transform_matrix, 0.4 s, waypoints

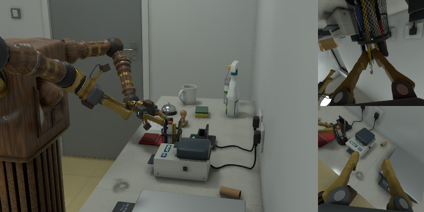R 432 -89 276, 71 38 -59, 48 -88 0, 60. L 499 219 131, 80 -59 -14, 58 81 -6, 7. Camera 776 -1144 655, -20 93 -32, 98 21 -1
right matrix: 0.521 0.475 0.709 0.432 0.284 -0.880 0.381 -0.089 0.805 0.003 -0.594 0.276; gripper: 0.060
left matrix: -0.145 0.583 0.799 0.499 0.034 0.810 -0.585 0.219 -0.989 -0.058 -0.137 0.131; gripper: 0.007

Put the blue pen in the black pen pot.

right matrix: 0.515 0.485 0.707 0.432 0.291 -0.875 0.388 -0.089 0.807 0.006 -0.591 0.276
left matrix: -0.146 0.583 0.799 0.499 0.035 0.810 -0.585 0.219 -0.989 -0.058 -0.139 0.131; gripper: 0.016
